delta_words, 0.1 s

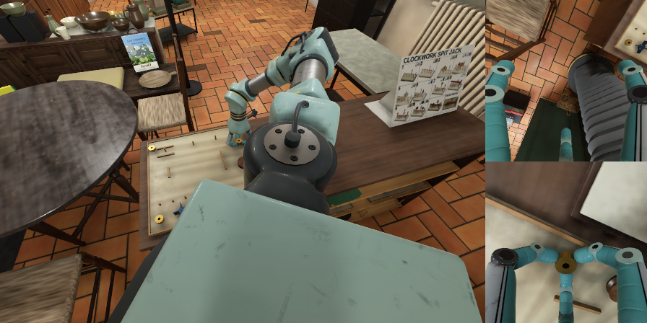R -15 644 586, 0 100 0, 23 0 -97, 23, tips 0 -20 133, 18 10 133, -16 9 134. L -457 284 21, 0 100 0, 32 0 95, 142, tips 0 82 147, 71 -41 147, -71 -41 147. Base. Head -71 53. Camera 658, 0 80 60, 100 0 0

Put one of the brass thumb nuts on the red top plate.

R down 1 close 17t500505496i490495494m509495493 L right 0 tipaway 0
